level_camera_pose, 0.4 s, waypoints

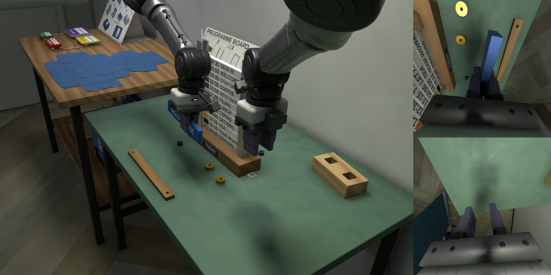R 114 396 663, 0 100 0, 85 0 53, 30. L -46 466 880, -8 100 -4, -89 -9 -44, 11. Camera 1337, 0 50 87, 100 -1 0
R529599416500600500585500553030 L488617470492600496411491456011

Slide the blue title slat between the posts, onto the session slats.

R528599416 L499583479478597489417475451000
